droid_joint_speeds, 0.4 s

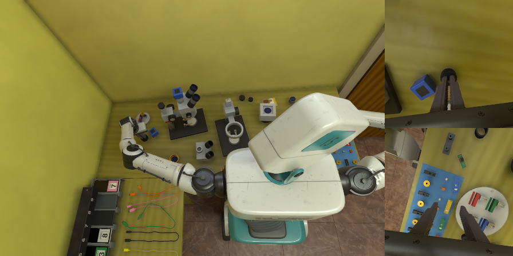R joints 105 66 -124 128 -97 71 -39, 339 -280 118, 0 0 -100, 98 19 0, 57. L joints 86 72 -123 53 -65 50 -11, 442 670 37, 17 5 -98, -26 97 0, 6. Torso joints 376. Base. Camera -135 156 1240, 45 15 -88, 2 -99 -16

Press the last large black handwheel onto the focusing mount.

[0.00, 0.00, 0.00, 0.00, 0.00, 0.00, 0.00, 0.55, 0.08, 0.04, 0.00, 0.05, -0.07, 0.05, 0.04, 1.00, 0.000, 0.000, 0.000, 0.000]
